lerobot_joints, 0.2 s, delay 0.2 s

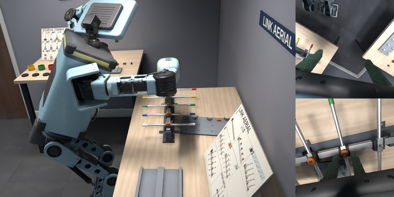R joints 125 31 -97 106 92 -84 95, 480 -108 876, 0 0 -100, 34 94 0, 30. L joints 43 116 25 126 135 -103 44, 290 356 1136, 0 0 -100, 0 100 0, 110. Torso joints 364. Base. Camera 37 -1468 1628, 21 86 -46, 96 -27 -7
{"right_j1.pos": 124.7, "right_j2.pos": 30.7, "right_j3.pos": -97.3, "right_j4.pos": 106.2, "right_j5.pos": 92.4, "right_j6.pos": -84.1, "right_j7.pos": 95.0, "right_grip.pos": 28, "left_j1.pos": 43.4, "left_j2.pos": 116.4, "left_j3.pos": 25.2, "left_j4.pos": 125.6, "left_j5.pos": 134.9, "left_j6.pos": -102.6, "left_j7.pos": 43.7, "left_grip.pos": 100, "t1.pos": 364.2, "forward.pos": 0.0, "left.pos": 0.0, "turn_left.pos": 0.0}

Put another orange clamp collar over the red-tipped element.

{"right_j1.pos": 127.8, "right_j2.pos": 30.7, "right_j3.pos": -96.5, "right_j4.pos": 106.1, "right_j5.pos": 95.7, "right_j6.pos": -85.8, "right_j7.pos": 94.6, "right_grip.pos": 28, "left_j1.pos": 43.3, "left_j2.pos": 116.4, "left_j3.pos": 25.1, "left_j4.pos": 125.6, "left_j5.pos": 134.8, "left_j6.pos": -102.6, "left_j7.pos": 43.7, "left_grip.pos": 100, "t1.pos": 364.5, "forward.pos": 0.0, "left.pos": 0.0, "turn_left.pos": 0.0}
